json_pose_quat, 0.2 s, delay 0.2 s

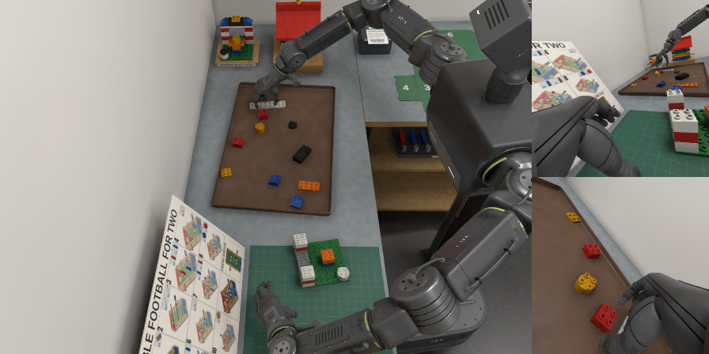R 511 -472 58, 0 0 -100, 100 9 1, 33, tips 13 8 104, 13 71 105, 5 37 63, -8 33 55, -18 33 50. L 577 228 66, -28 -51 -81, -56 78 -30, 81, tips 13 10 103, 18 -89 104, 3 -90 105, -11 -90 102, -24 -88 86. Base. Camera 626 634 1093, -5 -61 -79, -99 14 -5
{"right": {"position": [0.511, -0.472, 0.058], "rotation": [0.001, 0.676, 0.737, 0.003], "gripper": 0.033, "thumb": [0.013, 0.008, 0.104], "index": [0.013, 0.071, 0.105], "middle": [0.005, 0.037, 0.063], "ring": [-0.008, 0.033, 0.055], "little": [-0.018, 0.033, 0.050]}, "left": {"position": [0.577, 0.228, 0.066], "rotation": [0.213, 0.253, -0.918, 0.220], "gripper": 0.081, "thumb": [0.013, 0.010, 0.103], "index": [0.018, -0.089, 0.104], "middle": [0.003, -0.090, 0.105], "ring": [-0.011, -0.090, 0.102], "little": [-0.024, -0.088, 0.086]}, "base": [0.000, 0.000, 0.000]}

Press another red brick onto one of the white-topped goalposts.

{"right": {"position": [0.525, -0.470, 0.036], "rotation": [0.002, 0.676, 0.737, 0.002], "gripper": 0.025, "thumb": [0.013, 0.013, 0.104], "index": [0.013, 0.065, 0.105], "middle": [0.005, 0.037, 0.062], "little": [-0.018, 0.033, 0.049]}}
